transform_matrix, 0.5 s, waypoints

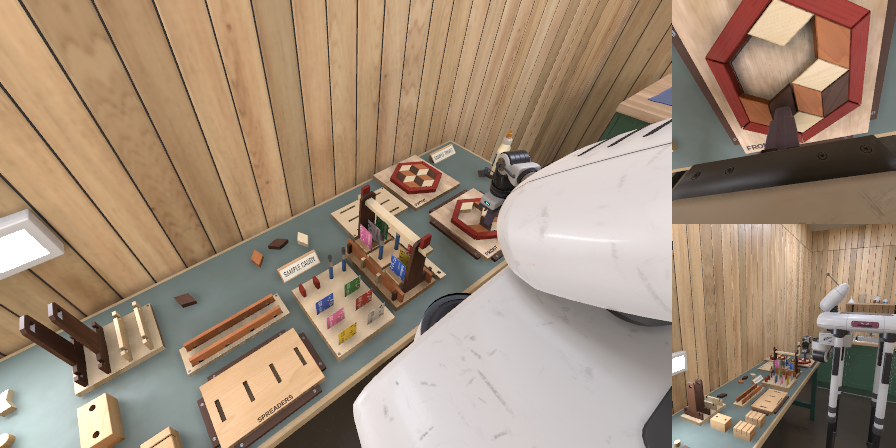R 512 -559 53, 0 0 -100, -1 -100 0, 0. Base. Camera 185 235 809, 58 -38 -72, -57 -82 -4
matrix: 1.000 -0.009 -0.002 0.512 -0.009 -1.000 -0.004 -0.559 -0.002 0.004 -1.000 0.053; gripper: 0.000
base: 0.000 0.000 0.000

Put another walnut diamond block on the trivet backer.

matrix: 0.997 0.078 0.002 0.524 0.078 -0.997 0.004 -0.527 0.002 -0.004 -1.000 0.168; gripper: 0.040
